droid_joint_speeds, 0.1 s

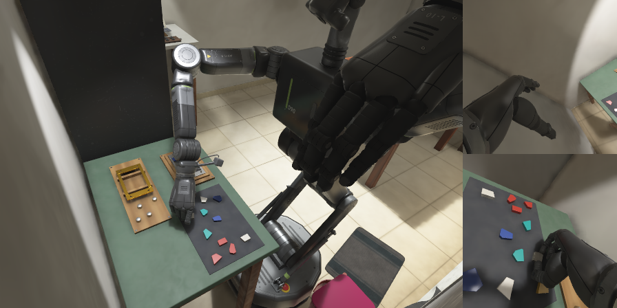R joints 96 20 -128 92 -110 17 -147, 481 7 3, 1 3 -100, 53 84 3, 9, tips 18 30 106, 18 64 108, 6 44 68, -10 40 60, -21 40 55. L joints -17 138 45 59 122 -87 6, 456 401 577, 0 0 -100, -100 0 0, 96, tips 15 12 123, 21 -106 124, 4 -106 125, -13 -107 122, -28 -104 102. Torso joints 339. Base. Camera 689 528 756, -43 -63 -65, -85 52 6

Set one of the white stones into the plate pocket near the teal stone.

[0.11, 0.05, 0.04, 0.12, 0.03, 0.10, 0.06, 1.00, 0.000, 0.000, 0.000, 0.000, 0.000, 0.000, 0.000, 0.000, -0.014, 0.000, 0.000, 0.000, 0.000, 0.000, 0.000, 0.01, 0.00, 0.00, 0.01, 0.00, 0.00, 0.00, 0.00, 0.000, 0.000, 0.000, 0.000, 0.000, 0.000, 0.000, 0.000, 0.000, 0.000, 0.000, 0.000, 0.000, 0.000, 0.000, 0.000, 0.000, 0.000, 0.00]
